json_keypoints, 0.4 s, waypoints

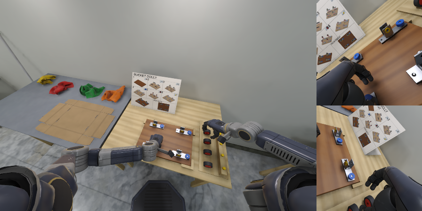R 409 -309 161, 1 0 -100, 91 42 1, 42, tips 15 18 124, 24 75 125, 6 75 125, -10 40 66, -21 39 60. L 376 -7 46, 0 -1 -100, -97 26 0, 37, tips 14 -23 123, 24 -75 126, 6 -75 125, -10 -40 66, -21 -39 60. Base. Head 0 49. Camera 110 -5 757, 66 0 -75, 0 -100 0
{"right": {"points": [407.9, -309.2, 281.5, 380.5, -321.9, 161.3, 436.5, -295.8, 161.7], "thumb": [14.8, 18.4, 124.2], "index": [23.7, 75.3, 124.9], "middle": [5.7, 75.1, 125.0], "ring": [-10.0, 40.4, 65.9], "little": [-21.5, 39.0, 59.6]}, "left": {"points": [376.1, -5.2, 166.0, 348.3, 0.4, 46.0, 403.0, -14.1, 46.0], "thumb": [13.7, -23.4, 123.2], "index": [23.5, -75.0, 125.6], "middle": [6.2, -75.0, 124.9], "ring": [-10.2, -40.0, 66.0], "little": [-21.2, -39.4, 59.6]}, "base": [0.0, 0.0, 0.000], "head": [0.002, 0.850]}

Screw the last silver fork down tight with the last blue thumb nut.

{"right": {"points": [408.2, -307.0, 282.1, 380.9, -320.0, 161.9, 436.8, -293.9, 162.2], "thumb": [14.3, 18.4, 124.3], "index": [24.5, 75.3, 124.9], "middle": [5.7, 75.1, 124.9], "ring": [-10.0, 40.4, 66.0], "little": [-20.9, 39.3, 58.9]}, "left": {"points": [365.2, 12.7, 164.7, 337.8, 15.3, 44.6, 393.4, 9.7, 44.8], "thumb": [-1.1, -23.5, 121.7], "middle": [6.2, -74.6, 124.8], "ring": [-10.3, -40.5, 65.5], "little": [-20.9, -39.4, 59.6]}, "base": [0.0, -0.2, 0.001], "head": [0.000, 0.849]}
